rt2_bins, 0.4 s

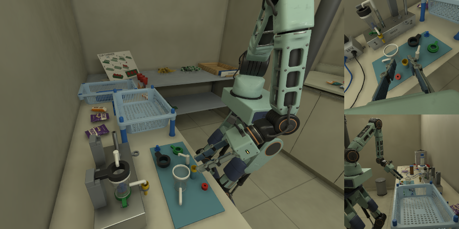R 339 283 97, 76 -14 -64, -18 -98 0, 40. Base. Camera 515 655 509, -15 -86 -49, -99 16 3

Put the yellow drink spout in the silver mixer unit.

0 137 121 110 128 128 128 181 128 128 128
